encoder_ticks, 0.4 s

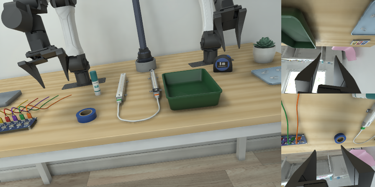R joints -9 -9 113 55 79 -17, 338 -321 118, 36 15 -92, -19 98 8, 75. L joints 10 -31 133 34 91 -8, 330 263 133, 68 -10 -72, 25 96 11, 42. Camera 1000 -76 317, -91 3 -40, 9 99 -15
1948,1951,3339,2673,2941,1854,75,2161,1691,3563,2440,3087,1961,42

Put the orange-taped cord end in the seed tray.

1948,1951,3339,2673,2941,1854,75,2460,1719,3606,2318,3334,2204,33
